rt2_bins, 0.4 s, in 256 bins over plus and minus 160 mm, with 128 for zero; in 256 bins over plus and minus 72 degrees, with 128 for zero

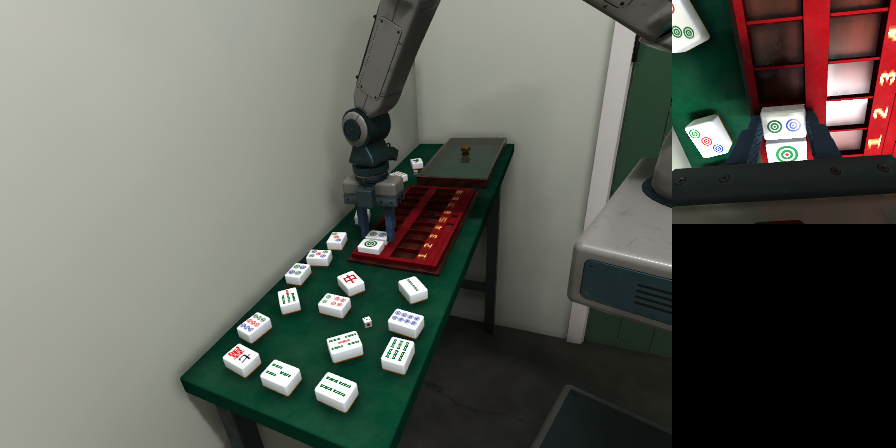R 538 158 32, -1 1 -100, -96 -29 1, 45. Camera 53 693 421, 68 -59 -44, -70 -70 -14

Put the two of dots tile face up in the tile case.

0 128 128 128 128 127 128 125
